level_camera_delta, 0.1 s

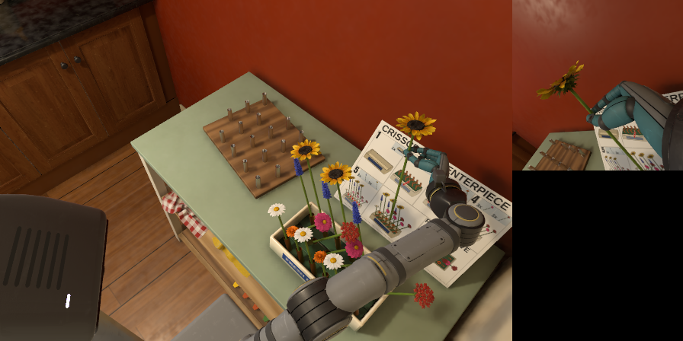R 351 635 507, -58 29 76, 80 2 60, 0, tips 14 31 104, 14 46 106, 5 37 57. Base. Camera 1017, -1 81 58, 100 1 0

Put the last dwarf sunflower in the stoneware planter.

R501500500500500500500t501503499i500496499m500500500 B500476499
